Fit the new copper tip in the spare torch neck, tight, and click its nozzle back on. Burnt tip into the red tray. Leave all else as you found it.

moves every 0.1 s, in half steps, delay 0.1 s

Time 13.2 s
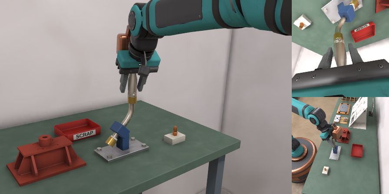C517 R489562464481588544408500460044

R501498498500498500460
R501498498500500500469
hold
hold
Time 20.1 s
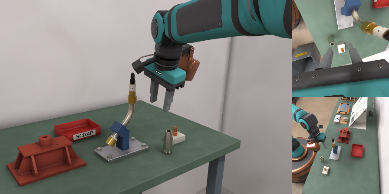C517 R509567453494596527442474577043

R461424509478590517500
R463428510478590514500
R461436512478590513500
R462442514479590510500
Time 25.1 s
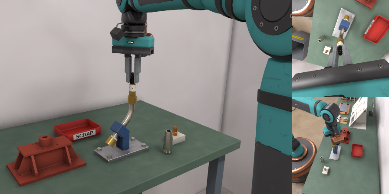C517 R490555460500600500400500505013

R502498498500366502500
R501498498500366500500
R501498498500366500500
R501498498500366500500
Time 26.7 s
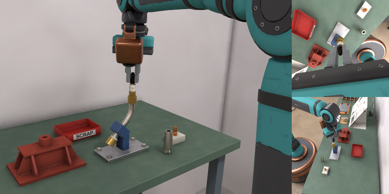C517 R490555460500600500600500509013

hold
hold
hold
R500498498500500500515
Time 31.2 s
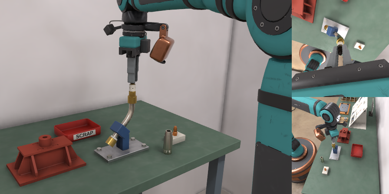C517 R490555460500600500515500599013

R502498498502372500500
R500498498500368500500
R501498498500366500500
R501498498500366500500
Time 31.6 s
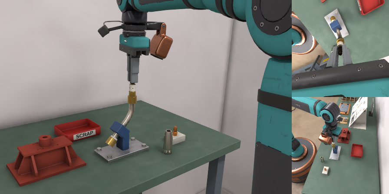C517 R490555460500600499440500580013

R501498499501366501500
R502498499501368502500
R501498497501368502500
R502498498500366500500
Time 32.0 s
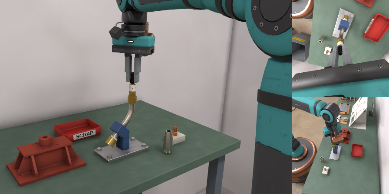C517 R490555460500600500400500510013

R502498498500366500500
R500498498500366500500
R501498498500368500500
R501498498500366500500
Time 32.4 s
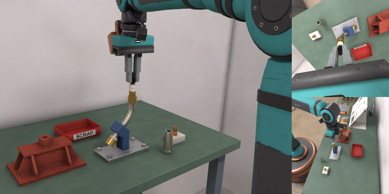C517 R490555460500600500426500432013

R501498499499366501500
R502498499500366500500
R501498497500368500500
R502498498500366500500
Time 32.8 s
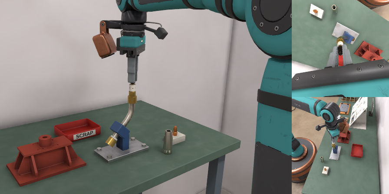C517 R490555460500600500501500400013

R502498498500366500500
R501498498500366500500
R501498498500368500500
R501498499500366500500
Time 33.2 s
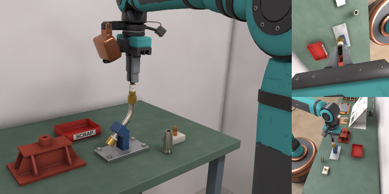C517 R490555460500600500575500434013

R502498499500372500500
R502498499500384500500
R502498498500412500500
R502498498500450500500
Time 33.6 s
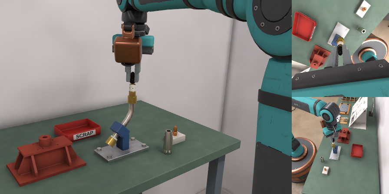C517 R490555460500600500600500505013

hold
hold
hold
R500498498500500500515
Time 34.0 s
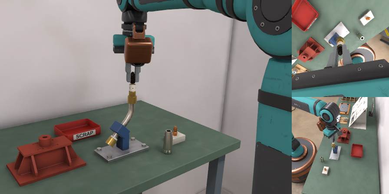C517 R490555460500600500598500519013

R500498498500500500509
hold
hold
R500498498500506500500
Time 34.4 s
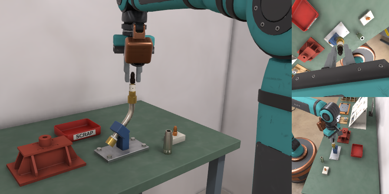C517 R490555460500600500598500519022

R500498498500536500500
R500498498500572500500
R500496498500606500500
R502496498500622500500
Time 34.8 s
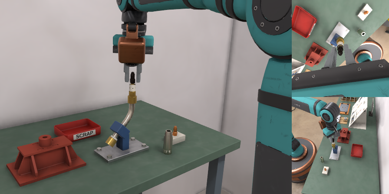C517 R490555460500600500598500483022

R502498498500630500500
R501498497500632500500
R501498497500634500500
R500498497500634500500
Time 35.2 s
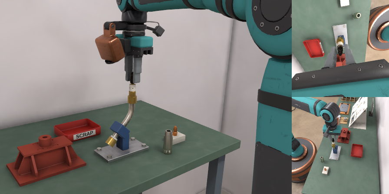C517 R490555460500600500554500416022

R501498498500634500500
R501498498500634500500
R500498498502634500500
R500498498502634500500
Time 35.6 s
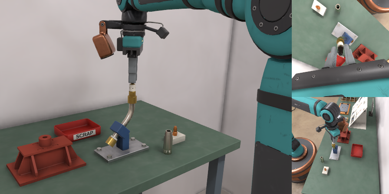C517 R490555460500600499474499404022

R499498498502632499500
R501496497500632500500
R500498497500634500500
R501498498500634500500
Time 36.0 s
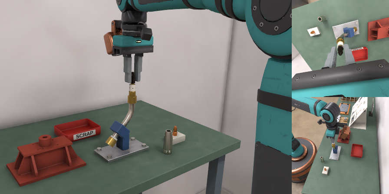C517 R490555460500600499411500455022

R501498498500634500500
R501496498500632500500
R500496498500634500500
R500498498502634498500
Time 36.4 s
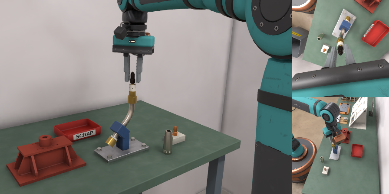C517 R490555460499600499407500536022

R501498497501634497500
R501498497500632500500
R500498497500632500500
R501498498500632500500
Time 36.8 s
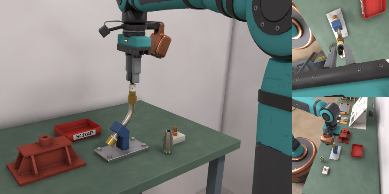C517 R490555460500600500464500593022

R501498498500622500500
R500496498500606500500
R500496498500568500500
R500498498
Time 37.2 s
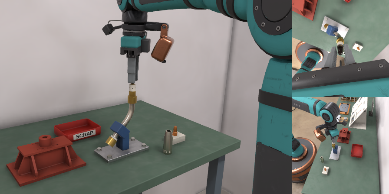C517 R490555460500600500530500595022

R499498498500508500500
R501498497500500500478
hold
hold
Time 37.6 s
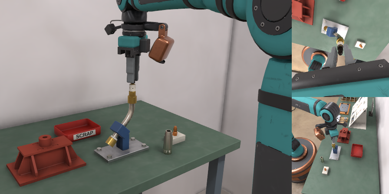C517 R490555460500600500533500594013

hold
R501498497500494500500
R501498497500466500500
R501498497500430500500
R501498498500396500500
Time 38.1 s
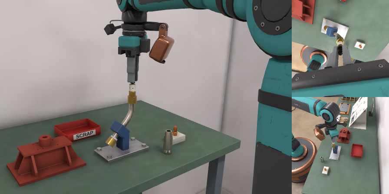C517 R490555460500600500522500598013

R502498498500378500500
R500498498500370500500
R500498498500366500500
R501498498500366500500
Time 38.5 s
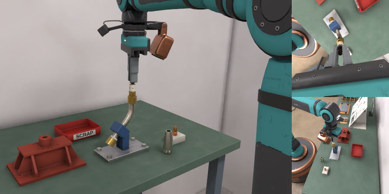C517 R490555460500600500449500586013

R501498498500366500500
R502498499500368500500
R501498497500366500500
R501498497500366500500
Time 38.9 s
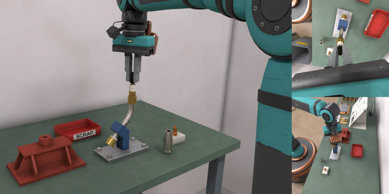C517 R490555460500600500402500520013

R502498498500366500500
R502498498500368500500
R501498498500366500500
R501498498500366500500
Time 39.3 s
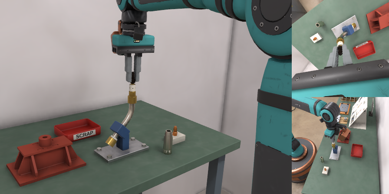C517 R490555460500600500420500441013

R501498499500366500500
R502498499500368500500
R501498497500366500500
R502498498500366500500
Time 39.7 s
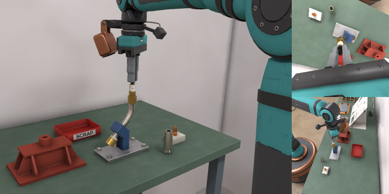C517 R490555460500600500490500400013

R502498498500366500500
R502498498500368500500
R501498498500366500500
R501498498500366500500
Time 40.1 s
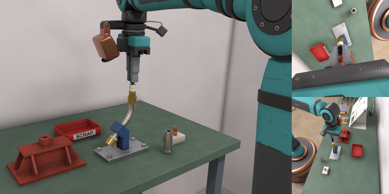C517 R490555460500600500567500426013

R501498499500368500500
R502498499500378500500
R501498497500394500500
R502498498500432500500
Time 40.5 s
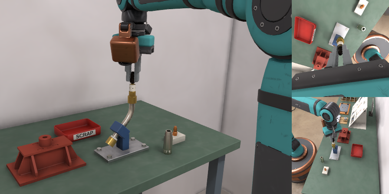C517 R490554460500600500600500497013

R502498498500468500500
hold
hold
hold
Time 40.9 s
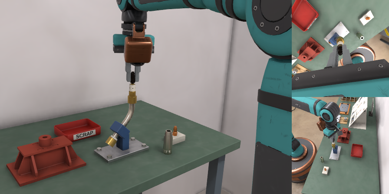C517 R490554460500600500598500519013

R500498498500500500514
R500498498500500500509
hold
hold
R500496498500520500500
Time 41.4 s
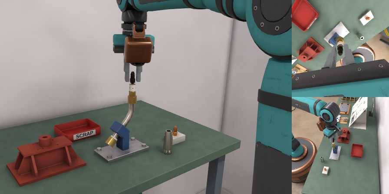C517 R490555460500600500598500519022

R500496498500554500500
R500498498500590500500
R502498498500614500500
R502498498500628500500
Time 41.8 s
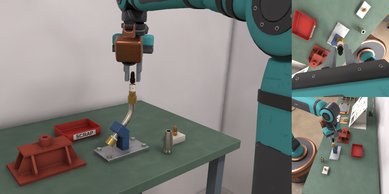C517 R490554460500600500596500473022

R501498498500632500500
R501498497500634500500
R500498497500634500500
R501498498502634501500
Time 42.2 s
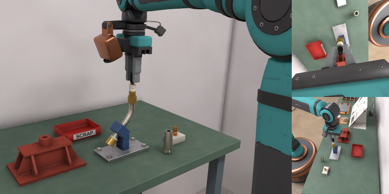C517 R490554460500600499545499411022

R501498498502634501500
R501498498500632500500
R500496498500632500500
R500498498500634500500
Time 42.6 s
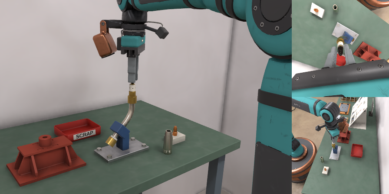C517 R490554460500600499464499407022

R501498497502634499500
R501498497500634500500
R500496497500634500500
R499496497500634500500
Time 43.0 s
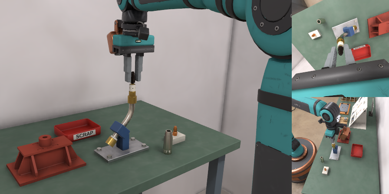C517 R490554460500600499407499464022

R501498498501634498500
R500498498500632498500
R500498498500632500500
R499498498500632500500
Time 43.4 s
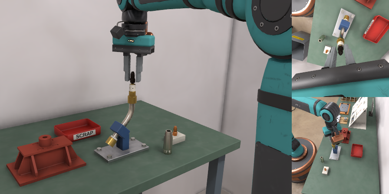C517 R490554460500600500411500545022

R501498497500634500500
R502498499500634500500
R501498498500634500500
R501496498500628500500
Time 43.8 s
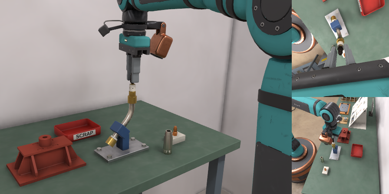C517 R490555460499600500474500597022

R501498498499616498500
R500498498500588498500
R500498498500550500500
hold
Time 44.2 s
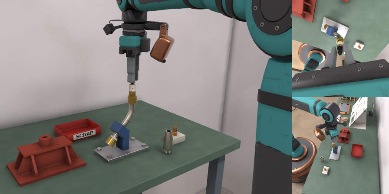C517 R490555460500600500532500595022

hold
R499498498500498500478
hold
hold
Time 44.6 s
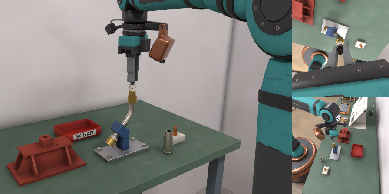C517 R490554460500600500533500594013

hold
R501498497500482500500
R501498497500448500500
R501498497500410500500
R500498498500384500500
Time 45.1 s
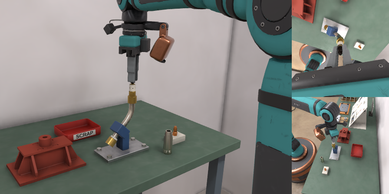C517 R490554460500600500515500599013

R500498498500372500500
R500498498500368500500
R501498498500368500500
R501498498500368500500
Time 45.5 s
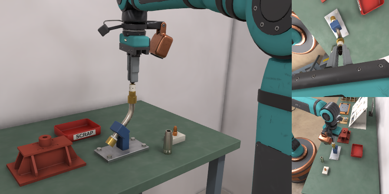C517 R490554460500600500440500580013

R501498499500366500500
R500498497500366500500
R501498497500366500500
R502498498500366500500
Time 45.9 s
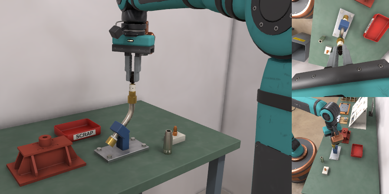C517 R490554460500600500400500509013

R502498498500366500500
R500498498500366500500
R501498498500368500500
R501498498500368500500
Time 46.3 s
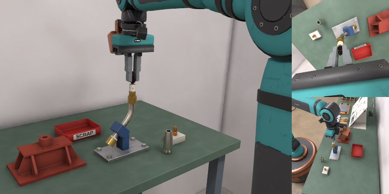C517 R490554460500600500427500432013

R502498499500366500500
R501498497500366500500
R501498497500366500500
R502498498500366500500
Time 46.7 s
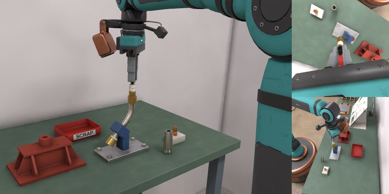C517 R490554460500600500501500400013

R502498498500366500500
R503498499500366500500
R501498498500368500500
R501498499500368500500
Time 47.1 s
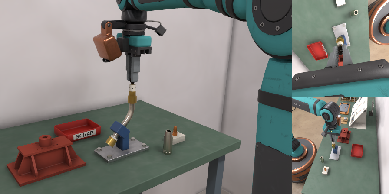C517 R490554460500600500575500434013

R502498499500374500500
R502498499500382500500
R502498500500412500500
R502498498500450500500
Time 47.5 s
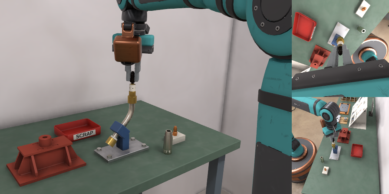C517 R490554460500600500600500505013

hold
hold
hold
R500498498500500500515
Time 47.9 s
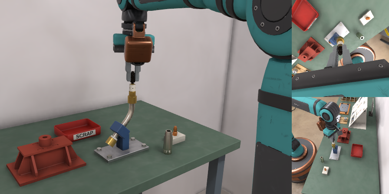C517 R490554460500600500598500519013

R500498498500500500509
hold
hold
R500496498500504500500
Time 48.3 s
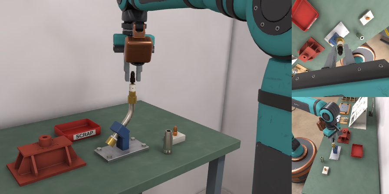C517 R490554460500600500598500519022

R500496498500524500500
R500498498500550500500
R502498498500586500500
R502498498500612500500
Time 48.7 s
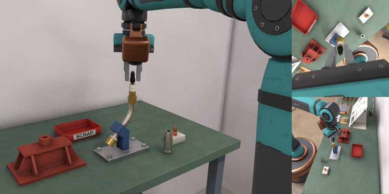C517 R490554460500600500600500500022

R502498498500628500500
R499498498500632500500
R499498498500634500500
R500498497500634500500
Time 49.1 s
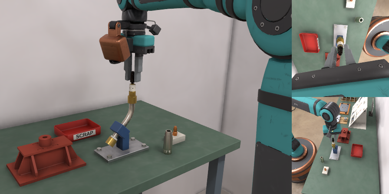C517 R490554460500600500571500429022

R501498498500634500500
R501498498500632500500
R501496498500632500500
R500498498502634500500
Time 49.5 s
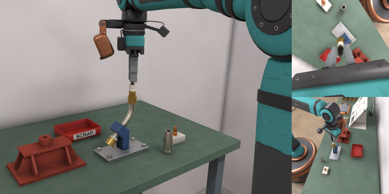C517 R490554460500600499495499400022

R502498498502634500500
R501498497502634499500
R501496497500634500500
R500496497500634500500
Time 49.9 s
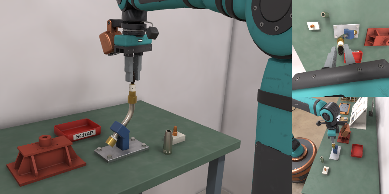C517 R490554460500600500422500437022

R499498497500634500500
R501498498500632500500
R500498498500632500500
R500498498500630500500
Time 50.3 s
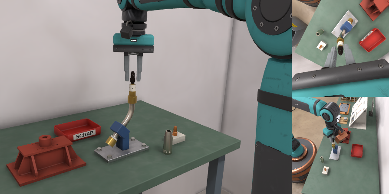C517 R490554460500600500401500516022

R499498498500612500500
R501498497502584499500
R500498497502548499500
hold
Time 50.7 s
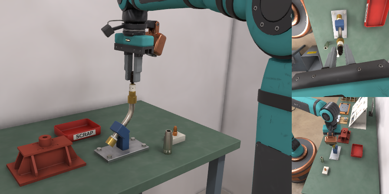C517 R490554460499600500431500572022

hold
R501496498500500500478
R501496498
hold
